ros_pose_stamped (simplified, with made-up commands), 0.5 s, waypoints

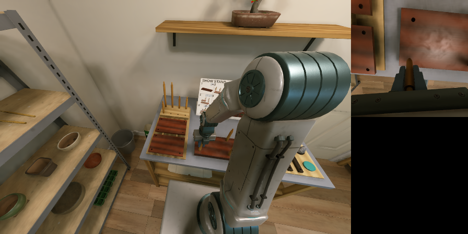R 377 66 108, 0 0 -100, 17 -99 0, 15. Base. Camera 2 162 721, 68 10 -73, 15 -99 0
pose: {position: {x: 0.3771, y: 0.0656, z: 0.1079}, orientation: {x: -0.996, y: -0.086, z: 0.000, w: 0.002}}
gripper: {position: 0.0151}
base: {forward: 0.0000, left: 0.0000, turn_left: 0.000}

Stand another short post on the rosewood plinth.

pose: {position: {x: 0.3772, y: 0.0658, z: 0.0779}, orientation: {x: -0.996, y: -0.086, z: 0.000, w: 0.002}}
gripper: {position: 0.0002}
